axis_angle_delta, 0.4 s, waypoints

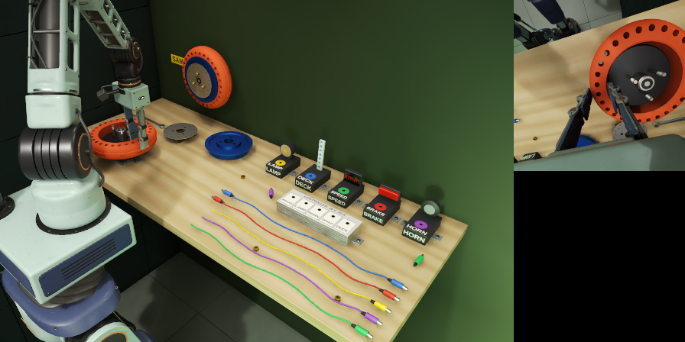R 390 268 968, 0 0 -100, 2 100 0, 37. Base. Camera -281 -752 1621, 65 53 -55, 64 -77 1

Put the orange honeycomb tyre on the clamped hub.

position: 0.0 0.0 -0.6; rotation: 1.00 -0.04 -0.02 1.0; gripper: 2.7
base: 0.0 0.0 0.0
